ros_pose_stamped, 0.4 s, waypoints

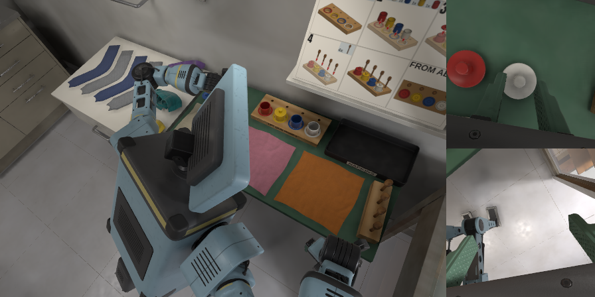R 298 -418 935, 0 0 -100, 0 -100 0, 110. L 510 333 850, 40 15 -90, 34 -94 -1, 34. Base. Camera 108 -400 1813, 19 48 -85, 80 -58 -15
right_pose: {position: {x: 0.2985, y: -0.4184, z: 0.9351}, orientation: {x: -1.000, y: 0.000, z: 0.000, w: 0.000}}
right_gripper: {position: 0.1100}
left_pose: {position: {x: 0.5096, y: 0.3332, z: 0.8503}, orientation: {x: -0.961, y: -0.168, z: -0.214, w: 0.042}}
left_gripper: {position: 0.0344}
base: {forward: 0.0000, left: 0.0000, turn_left: 0.000}

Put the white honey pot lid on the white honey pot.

right_pose: {position: {x: 0.2986, y: -0.4185, z: 0.9350}, orientation: {x: -1.000, y: 0.000, z: 0.000, w: 0.000}}
left_pose: {position: {x: 0.5131, y: 0.3344, z: 0.8288}, orientation: {x: -0.961, y: -0.168, z: -0.214, w: 0.042}}
base: {forward: -0.0001, left: 0.0000, turn_left: 0.000}
